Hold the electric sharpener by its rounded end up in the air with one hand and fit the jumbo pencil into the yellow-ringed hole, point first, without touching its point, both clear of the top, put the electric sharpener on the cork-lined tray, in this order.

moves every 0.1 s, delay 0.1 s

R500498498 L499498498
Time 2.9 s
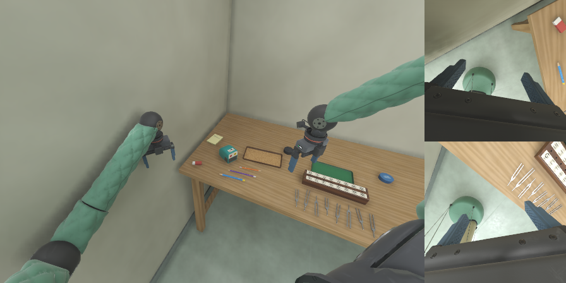C538 R592629377500600500591500542110e654483315 L443649401500600500591500542110e395640293

hold
R500498499
R500498500e506514505 L500499499
R500499501e511519503
R501499503e514523502
R502499504500501500500e515525502
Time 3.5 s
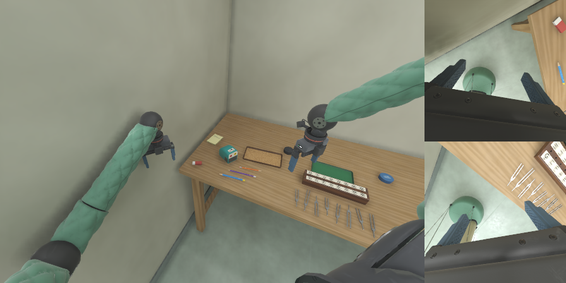C538 R592629378500600500591500542110e656485314 L443649401500600500591500542110e395640293

R502498505e517529501
R502498506e518534501
R501499507e520538501
R500499508499501500500e520543502
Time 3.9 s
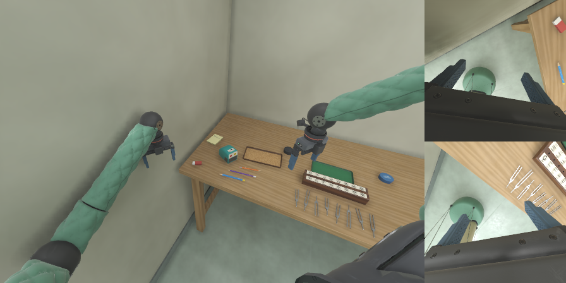C538 R593630381500600499591500541110e662493312 L443649401500600500591500542110e395640293

R499499510e520548503
R498500511499501499500e519551504
R497499510e517553505
R495499511499500500500e515556506
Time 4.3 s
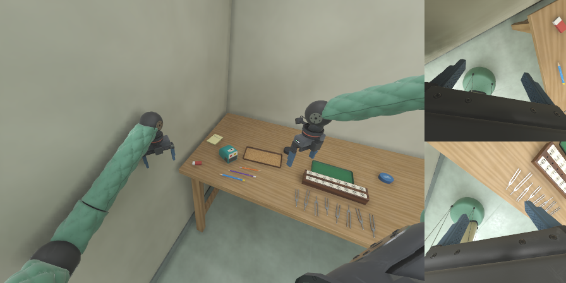C538 R593630385500600498592501540110e670508311 L443649401500600500591500542110e395640293

R494498512499500500500e512557508
R492499512499500499500e509560511
R490498513499500499500e506562513
R488498513499499499500e503561514
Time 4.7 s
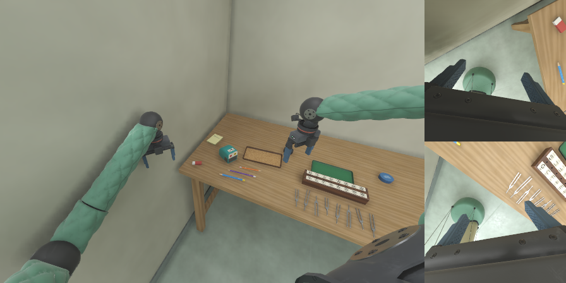C538 R590630391500600496592501540110e675526312 L443649401500600500591500542110e395640293

R488497513499499499500e499560516
R486496512499499499500e496558517
R484494512499499499500
R484495511498499499500
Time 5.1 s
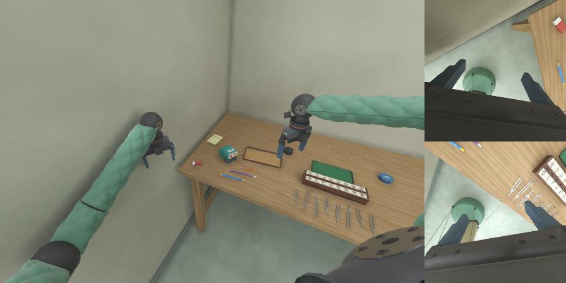C538 R585630397501600494591501541110e676546316 L443650401500600500591500542110e395640293

R485492511499499499500
R485493510499498499500
R485492509e485540519
R486492508499499499500e485533519
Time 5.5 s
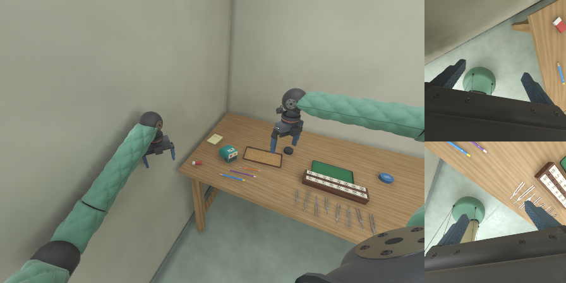C538 R579627402503600492590501543110e672562322 L443649401500600500591500542110e395640293

R487493507499499499500e485529518
R489493505e485527516
R491494503500499499500e487523513
R493495502500499499500
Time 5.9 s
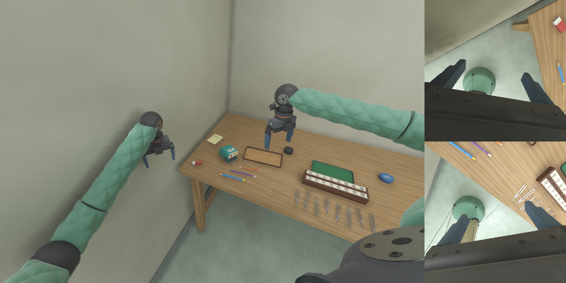C538 R574625405504599490590501544110e668571328 L443649401500600500591500542110e395640293

R495496501
hold
hold
hold
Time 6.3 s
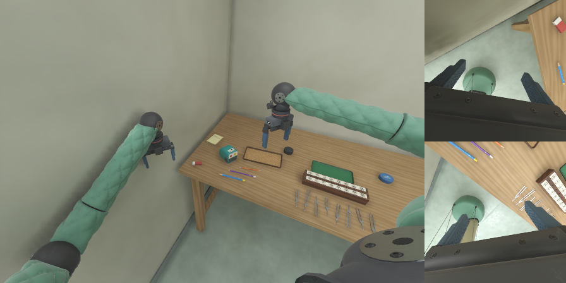C538 R572624406505599490589500545110e666574330 L443649401500600500591500542110e395640293

hold
R499498498
R499497497
R499496497
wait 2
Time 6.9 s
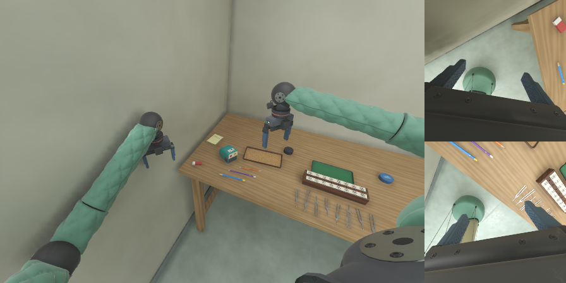C538 R572624406505599490589500545110e666574330 L443649401500600500591500542110e395640293

hold
R492498509499500500500
R484498521498499499500
R475499534497498498500 L499499499
R470499541496498497500
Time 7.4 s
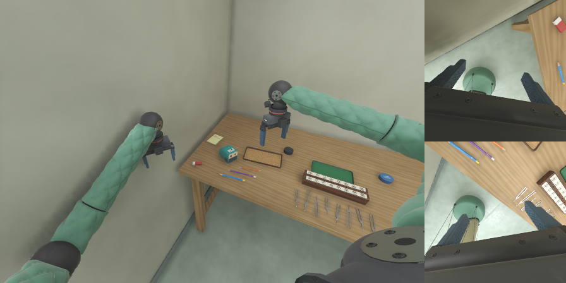C538 R569624411505599489589501546110e661580335 L443649401500600500591500542110e395640293

R467499544496499497500
R467498545497499498500
R468497544497498498500e443513543
R469497542497498497500e448495542 L500497497
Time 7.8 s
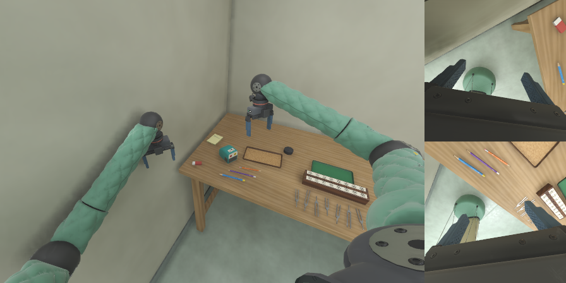C538 R556624429508598483588501547110e640595350 L443650400500600500591500542110e395640292

R468496544497498497500e446485543
R468497545497498497500e443483541
R468498546497499498500e439481540
R467498547497499498500e435481537
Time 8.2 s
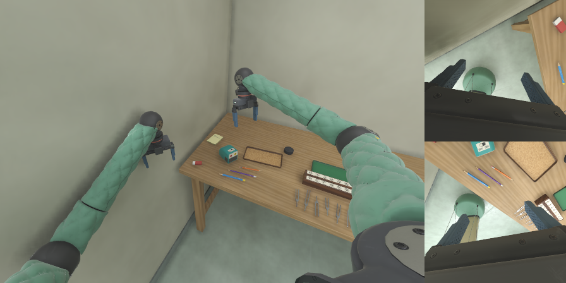C538 R543623447513597477587500550110e620591366 L443649400500600500591500542110e395640292

R469497545497498497500e432479534
R469498542497498497500e431474530
R475497534498499498500e438471526
R483496524500499499500e451475519
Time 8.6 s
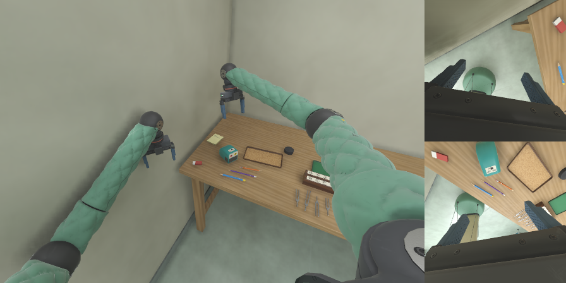C538 R530623466517594471586501552110e597581379 L444649400500600500591500542110e396640292

R493496513e466486512
R498497504501500500500e476495507
hold
hold
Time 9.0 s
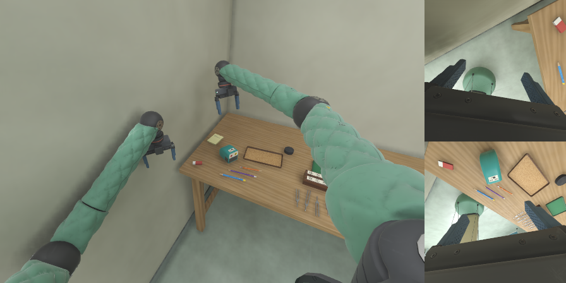C538 R526623473518594470585500552110e588574383 L444649400500600500591500542110e396640292

hold
hold
R498499498
hold
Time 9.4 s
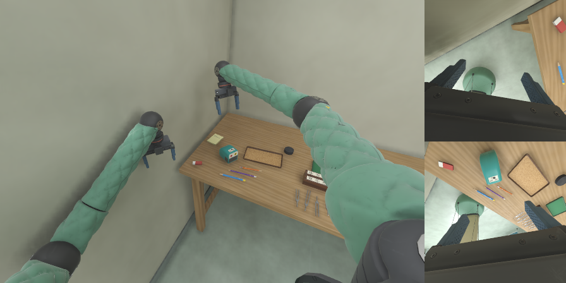C538 R526623474518594471585500552110e587574383 L444649400500600500591500542110e396640292

hold
hold
R500499498 L500499498
R499502498e482505504 L499503498e503501505
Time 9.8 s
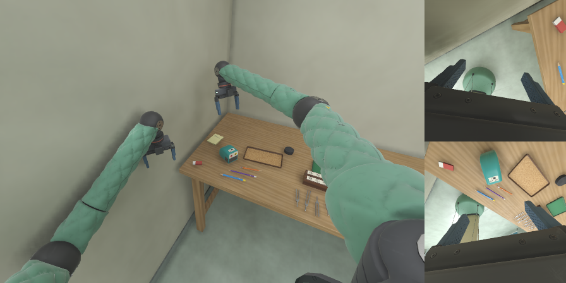C538 R526623473518594471585500552110e588574383 L444649400500600500591500542110e396640292

R499508498e482511504 L499509499e503507505
R499514498e482517504 L499514499e503513505
R500518499e483521504 L500518499e503516505
R500522499e483524503 L500523499e503519504
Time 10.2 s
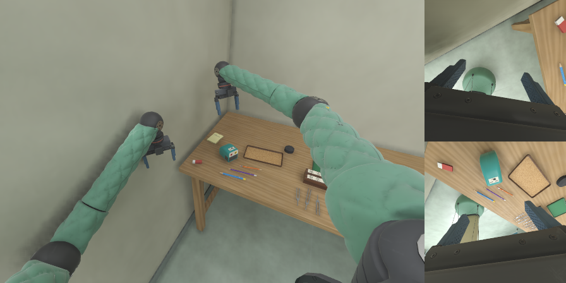C538 R526623474518594471585500552110e587574383 L444649400500600500591500542110e396640292

R500524498e483525503 L500525498e503521503
R499524497e483525503 L500524498e503521503
R499521497e484523503 L500521498e503520504
R499519498e483523503 L499519499e503519505
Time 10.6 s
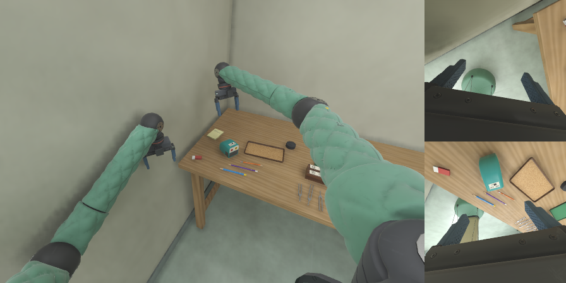C538 R526625474518594471585500552110e587575383 L444651400500600500591500542110e396640291

R500519498e483524503 L499520498e503520505
R499520498e483524503 L500521499e503520504
R500521498e484523503 L500522499e503520504
R499520498e484523503 L500520499e503519505
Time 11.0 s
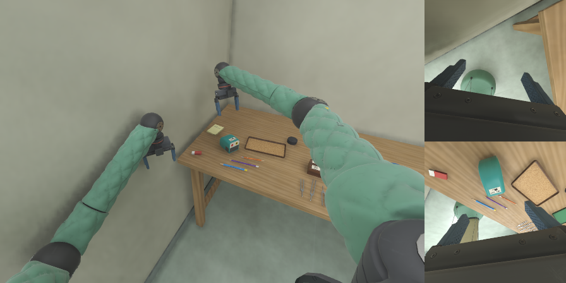C538 R526625474518594471585500552110e587575383 L444651400500600500591500542110e396640292

R500520498e484524503 L499520498e503520504
R499520498e484524503 L500520498e503519504
R500518498e484522503 L500519499e503518504
R499518498e484522503 L500519499e503518504
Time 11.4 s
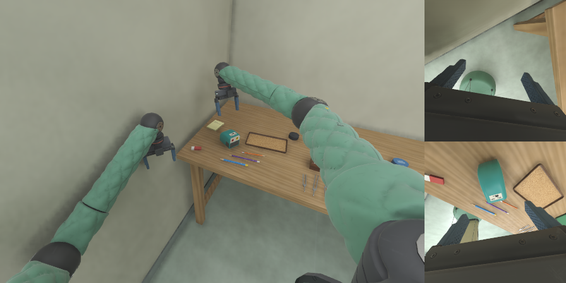C538 R526625474518594471585500552110e587575383 L444651400500600500591500542110e396640292

R499518498e484522503 L499518499e503518504
R499519498e484522503 L499519498e503518504
R500518498e485521503 L500519499e503518504
R500518498e485522503 L500519499e503518504
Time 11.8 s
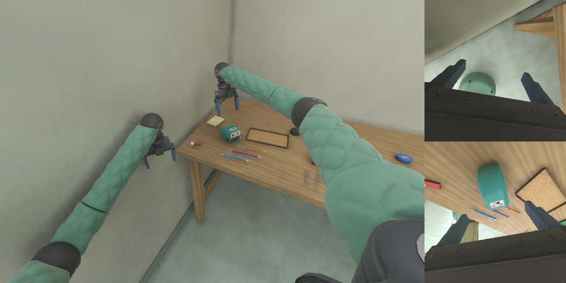C538 R525625474518594471585500552110e587575383 L444651400500600500591500542110e396640292

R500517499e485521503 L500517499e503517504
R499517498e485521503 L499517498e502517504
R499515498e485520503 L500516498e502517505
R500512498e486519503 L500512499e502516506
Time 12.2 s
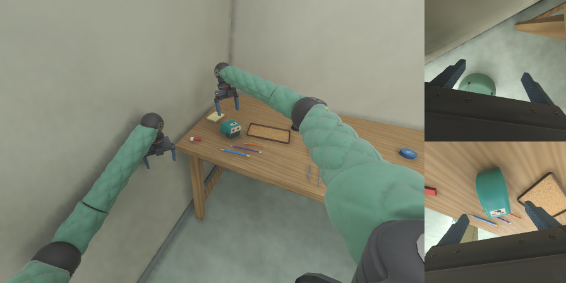C538 R525625474518594471585500552110e586575383 L444651400500600500591500542110e396640292

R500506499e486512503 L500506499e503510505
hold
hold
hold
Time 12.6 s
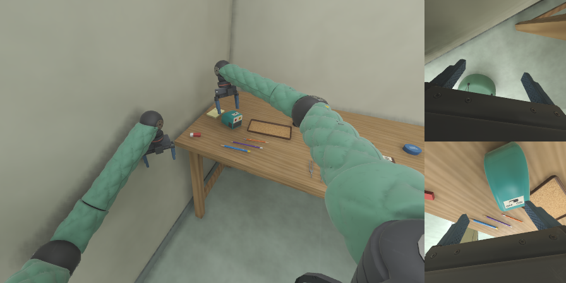C538 R526623474518594471585500552110e587574383 L444649400500600500591500542110e396639293

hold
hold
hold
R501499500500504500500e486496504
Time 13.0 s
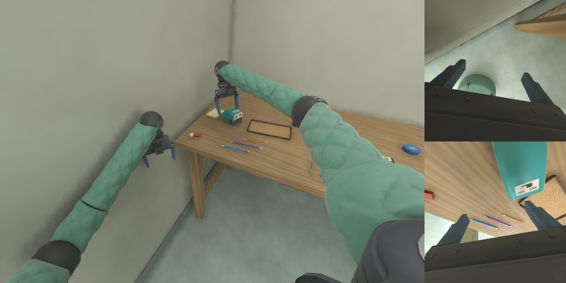C538 R526623474518594471585500552110e586574384 L444649400500600500591500542110e396640293

R503499502500509500500e485493505
R506498505500513500500
R506499507500516500500
R506500507500517500500
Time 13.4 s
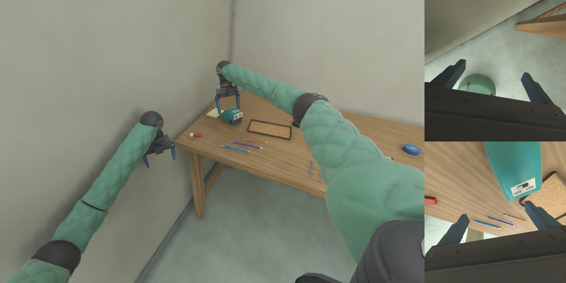C538 R527623476515594469591500542110e586571384 L444649400500600500591500542110e396640293

R507500508500517500500
R507500507501517500500
R507500507501517500500
R507500507500517500500
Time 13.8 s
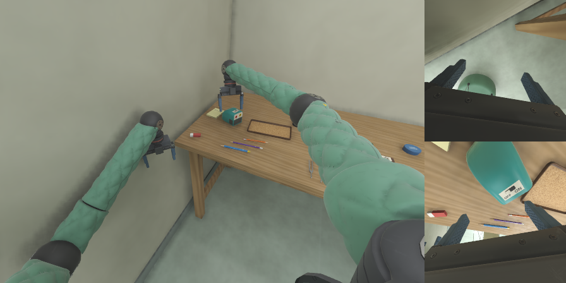C538 R530624480506594466598500519110e585572384 L444649400500600500591500542110e396640293

R506500508500518500500
R506500508500517500500
R507500507500517500500e480498504
R506500507500517500500e479496504
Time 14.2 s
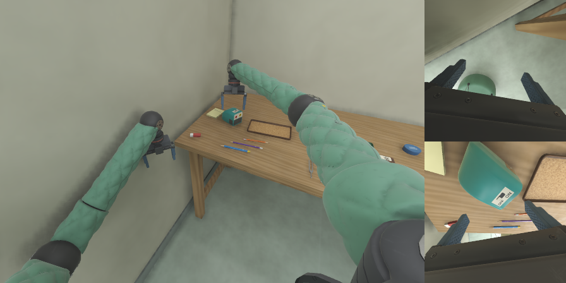C538 R533625484498594465600500493110e583573385 L444649400500600500591500542110e396640293

R507499508501517500500
R506499507501517500500
R507500507500517500500
R506500508500518500500
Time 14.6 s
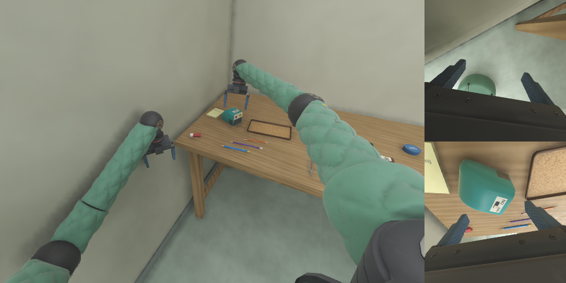C538 R536626488489594467595500469110e583572385 L444649400500600500591500542110e396640293

R506500508500517500500
R507500507501517500500
R507500507501517500500
R507499507500517500500
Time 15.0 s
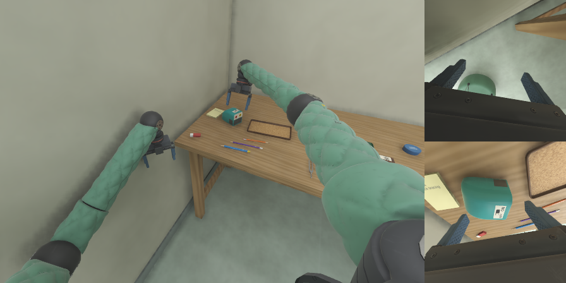C538 R539626492481594471584500446110e583572385 L444649400500600500591500542110e396640293

R506499507500516500500
R505499505500513500500 L499499499
R504499503501510500500
R501499500501506500500
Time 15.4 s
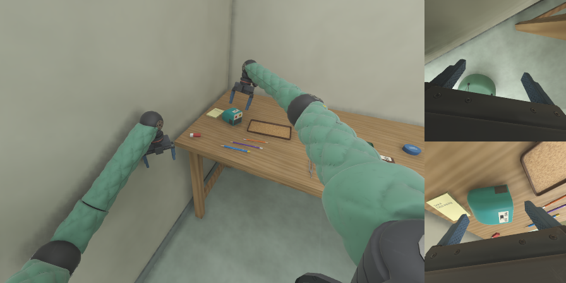C538 R541627496475594475570500429110e583573385 L444649400500600500591500542110e396640293

hold
R499498497500500500500
hold
hold
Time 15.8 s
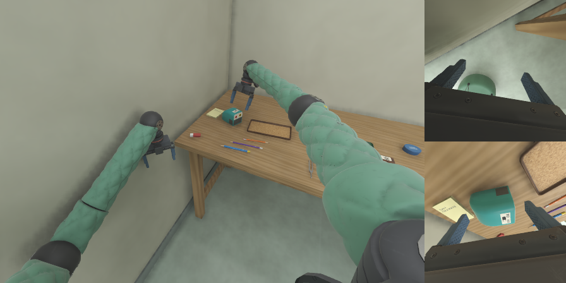C538 R542627497474594477567500425110e583573384 L444649400500600500591500542110e396640293

hold
hold
R500497496
hold
hold
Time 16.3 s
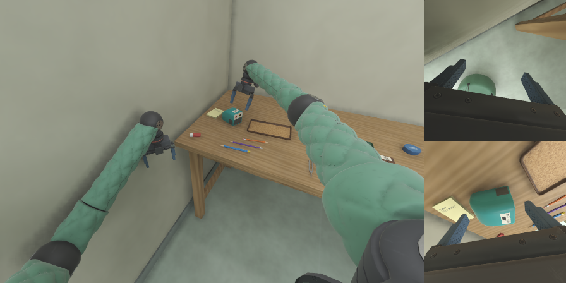C538 R542627497474594477567500426110e583573384 L444649400500600500591500542110e396640293

hold
R496493496501493499500
R493488496503485498500
R488485496504477497500
